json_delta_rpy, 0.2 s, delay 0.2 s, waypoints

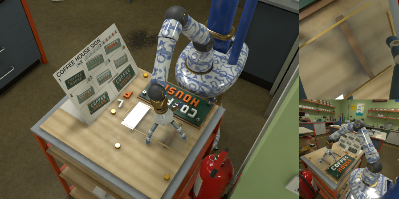R 546 83 30, 0 28 -96, 86 49 14, 142, tips 0 -100 134, 73 42 145, -90 53 132. Base. Camera 1220 398 1209, -53 -33 -79, -54 84 1

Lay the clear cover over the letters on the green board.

{"arm": {"position": {"x": 0.0, "y": -0.1, "z": 0.1}, "grip": 0.62, "thumb": {"thumb_x": 0.0, "thumb_y": 36.4, "thumb_z": 14.3}, "index": {"index_x": -44.3, "index_y": -25.9, "index_z": 5.5}, "middle": {"middle_x": 44.6, "middle_y": -28.1, "middle_z": 16.2}}, "base": {"forward": 0.1, "left": 0.5, "turn_left": 0.0}}
